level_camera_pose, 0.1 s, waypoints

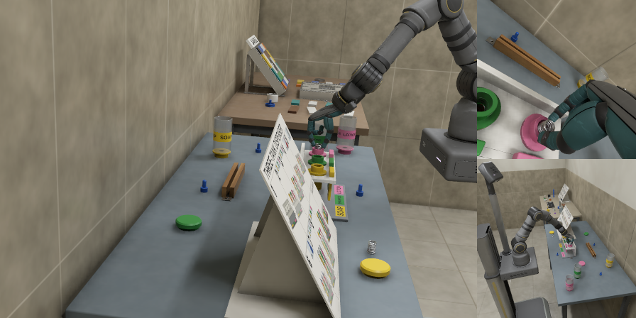R 238 405 1526, 0 100 0, -88 0 47, 9, tips 13 23 105, 13 52 106, 5 37 56. Base. Camera 539, 2 29 96, 100 -6 0
R559601632500600500412500547009t500500500i500500500m500500500 B500500500

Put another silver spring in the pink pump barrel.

R559601632500600500412500547010t500499500 B499499500
